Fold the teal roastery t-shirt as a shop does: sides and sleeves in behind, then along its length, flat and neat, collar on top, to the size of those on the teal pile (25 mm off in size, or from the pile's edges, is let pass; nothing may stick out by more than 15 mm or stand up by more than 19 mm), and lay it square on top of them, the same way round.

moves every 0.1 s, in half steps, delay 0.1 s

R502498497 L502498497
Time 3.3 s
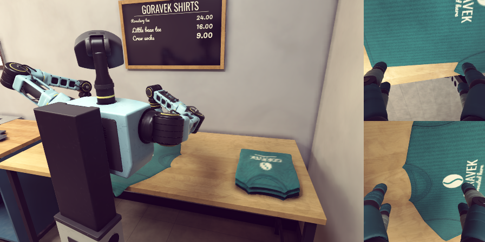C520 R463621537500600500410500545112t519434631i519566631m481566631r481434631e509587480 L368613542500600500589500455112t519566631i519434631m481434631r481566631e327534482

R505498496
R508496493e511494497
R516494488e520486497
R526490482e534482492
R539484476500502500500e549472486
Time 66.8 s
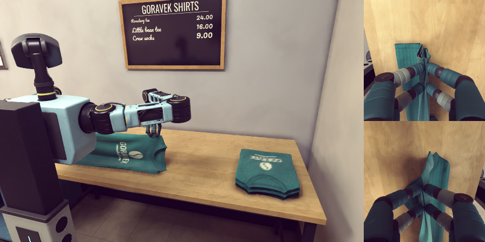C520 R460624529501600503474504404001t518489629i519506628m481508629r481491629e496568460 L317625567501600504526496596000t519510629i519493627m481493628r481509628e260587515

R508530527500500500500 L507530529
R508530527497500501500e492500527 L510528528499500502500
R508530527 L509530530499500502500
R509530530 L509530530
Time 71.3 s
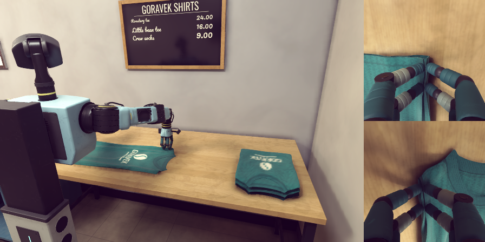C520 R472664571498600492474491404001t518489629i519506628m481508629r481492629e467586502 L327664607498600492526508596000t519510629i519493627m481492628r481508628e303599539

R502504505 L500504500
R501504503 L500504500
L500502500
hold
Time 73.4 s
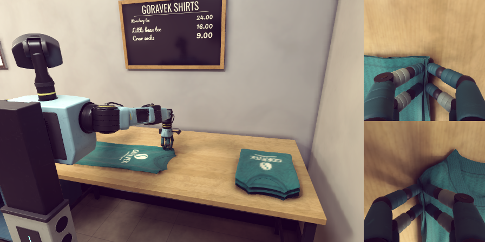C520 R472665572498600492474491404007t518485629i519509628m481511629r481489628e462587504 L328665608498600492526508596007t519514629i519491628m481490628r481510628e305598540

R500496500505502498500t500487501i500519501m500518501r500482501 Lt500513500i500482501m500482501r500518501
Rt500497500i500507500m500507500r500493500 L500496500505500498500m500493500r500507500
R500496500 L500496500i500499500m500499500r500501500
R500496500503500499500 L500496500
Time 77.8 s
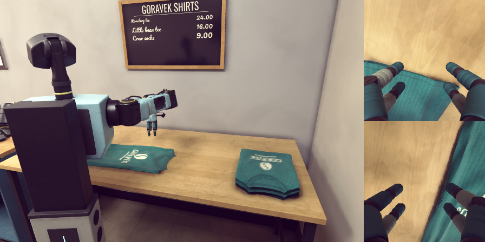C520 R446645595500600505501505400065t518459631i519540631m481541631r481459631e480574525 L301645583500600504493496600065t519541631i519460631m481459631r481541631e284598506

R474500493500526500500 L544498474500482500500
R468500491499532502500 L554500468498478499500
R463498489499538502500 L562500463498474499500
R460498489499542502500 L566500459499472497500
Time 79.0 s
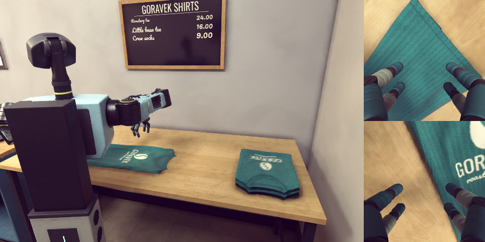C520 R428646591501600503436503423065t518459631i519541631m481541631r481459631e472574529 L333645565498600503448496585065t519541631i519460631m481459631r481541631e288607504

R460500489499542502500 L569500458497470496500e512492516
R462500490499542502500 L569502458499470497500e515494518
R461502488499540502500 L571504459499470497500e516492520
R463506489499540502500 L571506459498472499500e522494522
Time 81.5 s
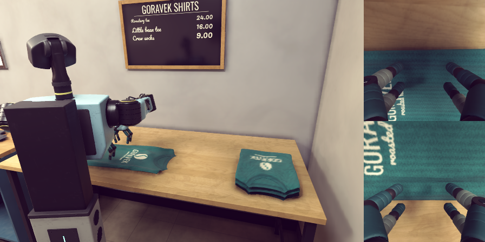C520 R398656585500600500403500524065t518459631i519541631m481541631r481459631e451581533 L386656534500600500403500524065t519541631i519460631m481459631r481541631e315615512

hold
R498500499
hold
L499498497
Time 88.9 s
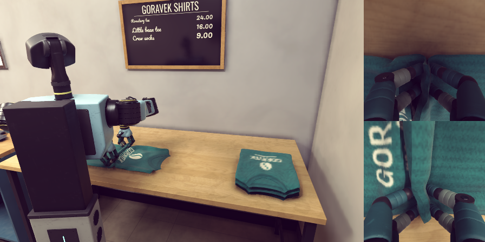C520 R404667584500600500403500524002t519488628i519507627m481510628r481490628e454586532 L392667533501600500403501524002t518513628i519494627m481492628r481510628e319618510

hold
hold
R504504497
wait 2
R505504498 L504504497500498500500
R508502498 L506502497
R511496497498500499500 L509498496
R514490496 L512492495i500529480
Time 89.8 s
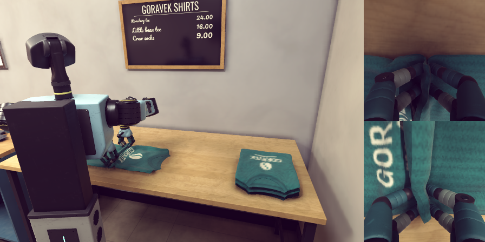C520 R404667584500600500403500524002t519488628i519507627m481510628r481490628e455586532 L392667533501600500403500523002t518513628i519494627m481492628r481510628e319618510

R515484494 L515486494
R517478494t500522488 L518478492
R521470491499500497500 L521472491498500499500
R525466491r500534477 L525466491499500497500
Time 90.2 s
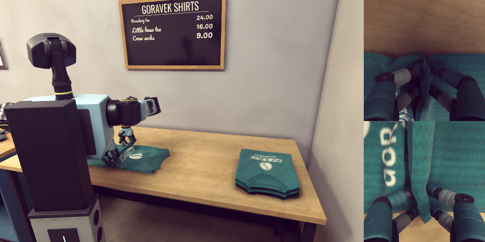C520 R407665583500600500403500524002t519488628i519507627m481510629r481490628e458584532 L394665533500600500403500523002t518513628i519494627m481492628r481509628e321618510

R530460491 L527462492499500497500t500477488
R532458492499500497500 L530458491499500497500
R534452492498500495500i500469478 L534452489500500496500
R535450490m500466476 L536450488i500529479
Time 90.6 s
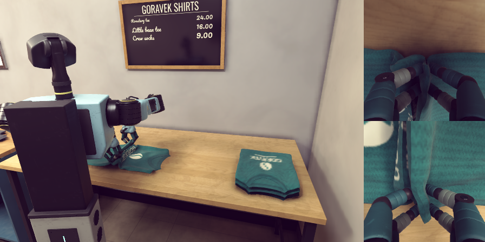C520 R412659582501600500403502523002t519488628i519507627m481510629r481490629e463581531 L399659531502600499403502523002t518512628i519494627m481492628r481509628e325617512

R538448489498500495500 L536448488498500495500
R536448488498500495500r500534476 L536448488m500532477
R538448489498500495500e527466492 L536448488498500495500
R535448490498500495500e525468491 L536448488
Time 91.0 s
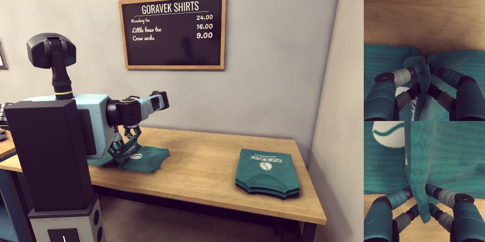C520 R418650581504600499403504523002t519488628i519507627m481510629r481490629e470576530 L406650530504600499403505523002t518512628i519494627m481492628r481509628e331614514

R535446490498500495500 L535448490498500495500
R536446488497500494500 L535448490498502495500
R536446488497500494500 L534448489499502493500
R538448489497502494500 L535448490499502493500e529472514
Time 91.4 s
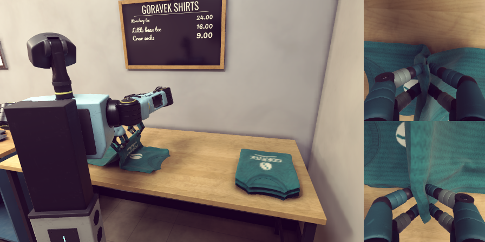C520 R425641579507600499403507523002t519488628i519507627m481510629r481490629e475571528 L412641528507600498403507523002t518512628i519494627m481492628r481509628e337611515

R535448490497502494500 L534446489499502493500e525462521
R535448490498502492500 L534446489498502495500e521454523
R535446490498502492500 L531448490499502493500e519450524
R534446489 L530448491498502492500e517448523
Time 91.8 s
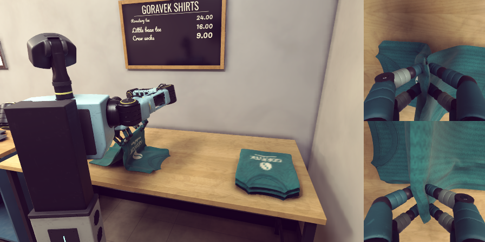C520 R432632578510599497404511524002t519488628i519507627m481510629r481490629e479567525 L419632526510599497404511524002t518512628i519494627m481492628r481509628e342605518

R534448489498502495500 L527448492e513446521
R531450490498504495500 L525448491498502495500e514444519
R531448490497504494500 L524448490498504495500e513442518
R528448490497504494500 L521450491498506495500e509444517
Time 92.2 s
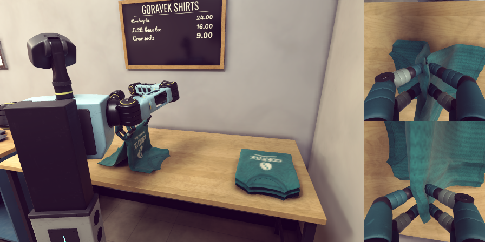C520 R438623576514599496404514525002t519488628i519507627m481510629r481490629e483563523 L424623525514599496404514525002t518512628i519494627m481491628r481509628e345596522

R528448490498506495500 L520450493498506495500e511446513
R530450491498506495500 L519450495498506495500e508446511
R531450490498508495500 L517450494498508495500e509444509
R531450490498508495500 L515450494498508495500e504440509
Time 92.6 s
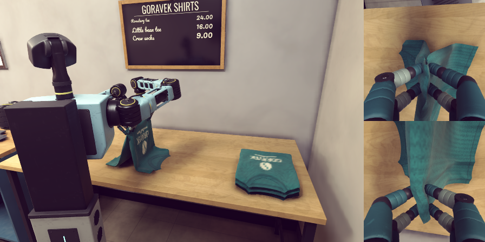C520 R443614575516599495405517528002t519488628i519507627m481510629r481490629e485560520 L428615524516599495406517528002t519512628i519494627m481491628r481508628e347586525

R528450490500510496500 L514450496500510496500e503440506
R528452490499510497500 L511452497500510496500e504440505
R526452490497512496500 L508452498499510497500e505444503
R525452491497512496500e503490495 L505452498499512497500e503446499
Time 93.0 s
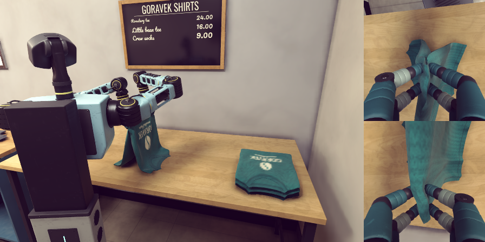C520 R449606573518598494407519533002t519488628i519506627m481510629r481490629e488557518 L431606524518598494408519533002t519512628i519494627m481491628r481508628e348576526

R521452491499512497500e501482494 L503452499499512497500e501446498
R519454490499512497500e502482492 L498454499499512497500e499446497
R517454491501512498500e501474489 L496454500498512499500e497446496
R515456490500514500500e500470488 L494456499500512500500e498446495
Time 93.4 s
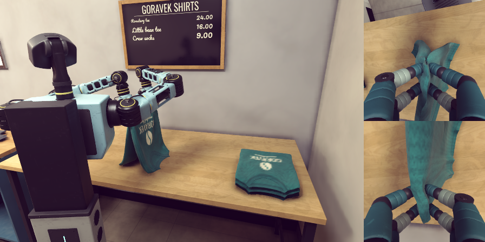C520 R453598572518598492410520539002t518488629i519506627m481510629r481490629e489554516 L432598524519598492410520539002t519512628i519494627m481491628r481508628e348566526

R517456491502514501500e501466487 L493456501502514501500e500446491
R517456491501516503500e502468485 L492456502503516502500e502448488
R516458488501516503500e503476486 L491458504503516504500e503450486
R515460490503516504500e505484487 L491462504503516504500r500468477e507460488
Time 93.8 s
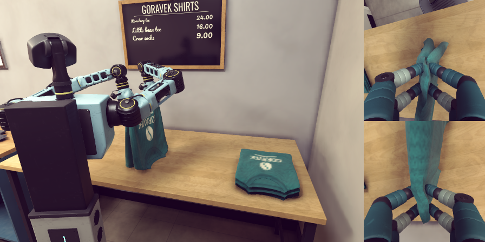C520 R457591571517598491414519546002t518488629i519506627m481510629r481490629e489549513 L431591524517598491414520546002t519512628i519494627m481492628r481508628e348557524

R512466491503514504500e507486488 L491466504503514504500e507468488
R510470490503512504500e504486489 L490470501503514504500e506474490
R508474490501512503500e502486488 L490474501503512504500e506476490
R508476490501510503500e501486489 L490478501503510504500e506476490
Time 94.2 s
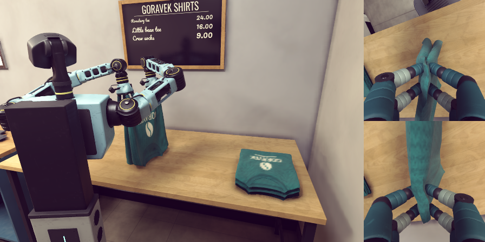C520 R459585570514599491417516554002t518488629i519506627m481510629r481490629e491546511 L430585526514599490418517554002t519512628i519494627m481492628r481508628e349550522

R504480493502510501500 L493482501503508504500e506478490
R503484495502508501500 L493486501503506502500e505478491
R501490494502506501500 L496490500502504501500e502482492
R500492496 L496492500502504501500e499486493
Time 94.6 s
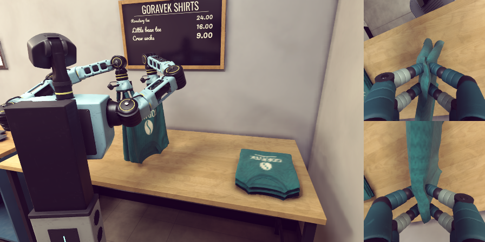C520 R460581569512599491420515559002t518488629i519507627m481510629r481490629e491544509 L429581526511599491420514559002t519512628i519494627m481492628r481508628e349546520

Le501490494
hold
hold
hold
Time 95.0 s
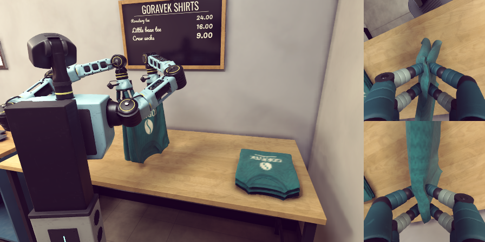C520 R461581568511599491421514560002t518488629i519507627m481510629r481490629e491544509 L429581526511599492421514560002t519512628i519494627m481492628r481508628e349544519

hold
hold
L495500497
R495498497
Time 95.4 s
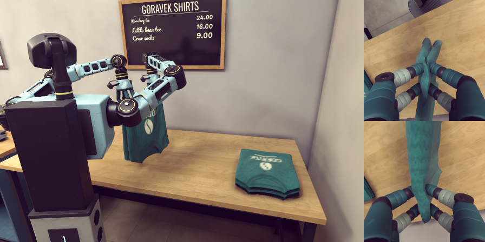C520 R461581569511599491421514560002t518488629i519507627m481510629r481490629e491544509 L429581527511599492421514560002t519512628i519494627m481492628r481508628e349544519

hold
L497498498
L497498498
hold
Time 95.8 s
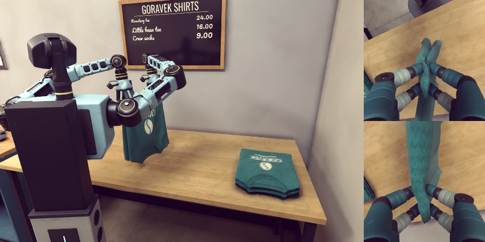C520 R460581569511599491421514560002t518488629i519507627m481510629r481490629e491544509 L428581527511599492421514560002t519512628i519494627m481492628r481508628e349544520

hold
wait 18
R497498496502502501500 L495498497
R498498495503504502500 L494498499501502498500
R497496494503506502500 L491496500502504501500
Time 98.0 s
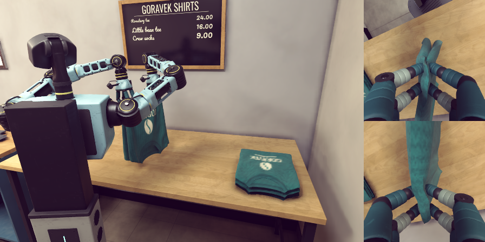C520 R460581568511599491421514560002t518488629i519507627m481510629r481490629e491544509 L428581527511599492421514560002t519512628i519494627m481492628r481508628e348544520

R497496494503508502500 L488496500502508501500
R495494493503510504500 L483494502503510504500
R496494491504510505500 L478494502504512505500
R493494487505514507500 L475494504506514506500
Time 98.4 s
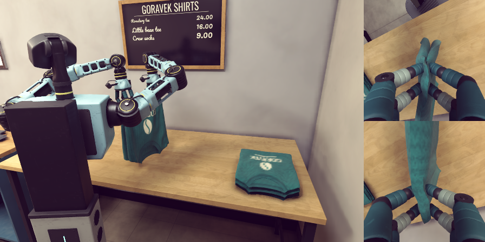C520 R460580568509599493423512563002t518488628i519507627m481510629r481490629e492544508 L427580527510599492423512563002t519512628i519494627m481492628r481508628e348544520

R494494485507516508500 L472494505507516508500
R493492484507518508500 L468492508509518509500
R491490483510520508500 L463492509509520509500i500530479
R490490481510522508500 L460490510511522509500
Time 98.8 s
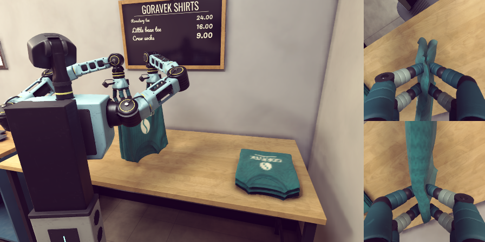C520 R459579566504600496430505571003t518488628i519507628m481510629r481490629e495545505 L422579529504600496430506571002t519512628i519494627m481492628r481509628e346542520

R488490480510524510500 L459490512511524509500e480484498
R488490477510526510500 L461490513513526510500e479476493
R488490477511526509500 L461492513510526510500e480476491
R488490477511526509500 L463490514511524509500
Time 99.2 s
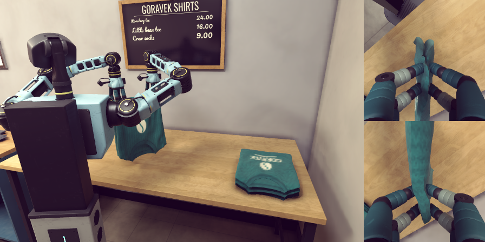C520 R457578563498600503441497581002t518488628i519507628m481510629r481490629e498546501 L415578532499600502441497581002t519512629i519494627m481492628r481509628e342540520

R488490477511524509500 L460490514511524509500
R485490478511524509500 L462490515514524508500
R483490477512524507500 L462492515514524508500
R483490477512524507500 L464490515514524508500
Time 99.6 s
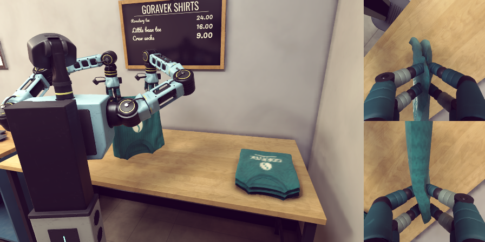C520 R455577560494599511454488588002t518488628i519507628m481510629r481491629e502548497 L409577535495599510453489588002t519512629i519494627m481492628r481509628e337537519

R483490477512522507500 L467490514512522507500
R485492478510520506500 L471492511511522504500
R487492479511518504500 L474492510511520504500
R487492482510516503500 L476494510510516503500
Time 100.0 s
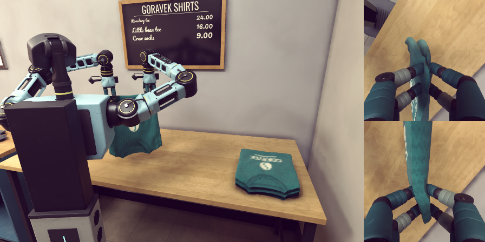C520 R453575556493598519466480592003t518488628i519507628m481510629r481491629e504549494 L403575538494598518466481592002t519512629i519494627m481492628r481509628e333536519

R488492484508514502500 L479494509508514502500
R489494487505512503500 L483496506505510503500
R491496491503510502500 L486496504505510503500
R493498492
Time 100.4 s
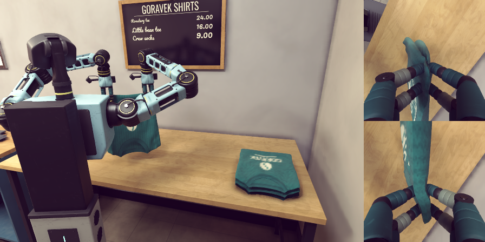C520 R451574554493597524474475593002t518488628i519507628m481510629r481491629e505550492 L400575540494597523474476594002t519512629i519494627m481492628r481509628e329536519

R495498493502504501500 L493496501
L496498500502502501500
hold
hold
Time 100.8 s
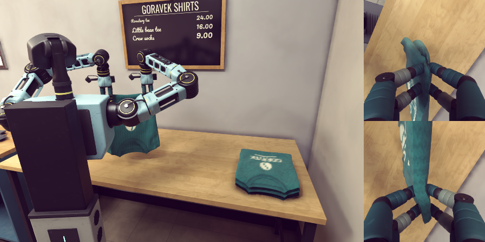C520 R451574553493597525476474594002t518488628i519507628m481510629r481491629e506550491 L399574541493597525476475594002t519512629i519494627m481492628r481509628e328535519

hold
hold
hold
hold
hold
hold
hold
hold
hold
hold
hold
L497498496
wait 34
B500499499
B498494496
B496487492
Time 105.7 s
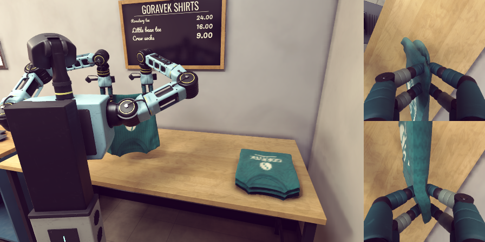C520 R451574553493597525476474594002t518488628i519507628m481510629r481491629e506550491 L399574541493597525476474594002t519512629i519494627m481492628r481509628e328535519

B494480488
R507498495 B492474484
B490468479
B488462475
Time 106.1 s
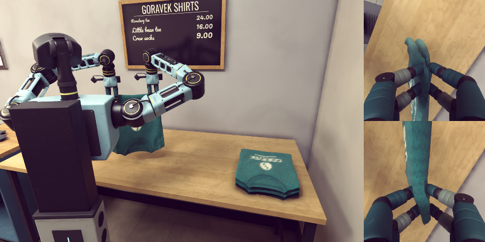C520 R461574549494597525479474594002t518488628i519507628m481510629r481491629e515550485 L410574538494597525479474594002t519512629i519494627m481492628r481509628e338535519

B486457472
B484452470
B483448467
B482444464
